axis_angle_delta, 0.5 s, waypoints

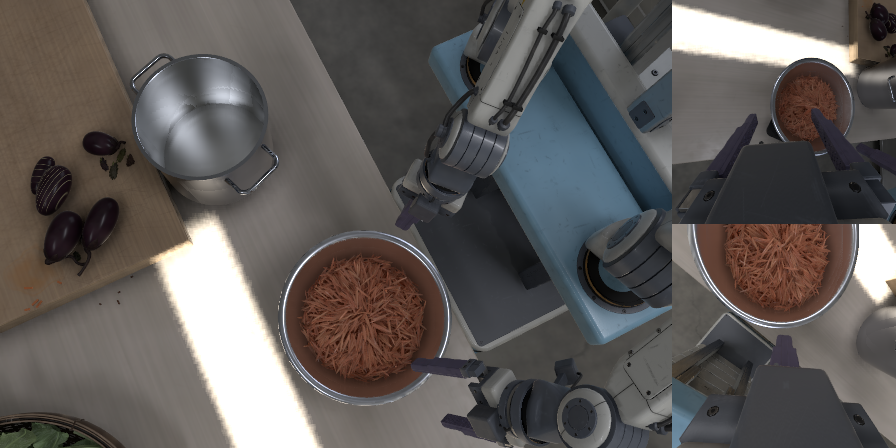R 542 -22 169, 24 4 -97, 60 -79 12, 0. L 626 214 230, 41 -29 -86, 8 -93 36, 80. Camera 749 120 1044, -12 -20 -97, -90 44 2

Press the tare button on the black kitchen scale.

right position: -5.0 5.3 -5.3; rotation: -0.51 -0.22 0.83 24.3; gripper: 0.0
left position: 0.0 0.0 0.0; rotation: -0.88 -0.37 -0.30 0.1; gripper: 8.0
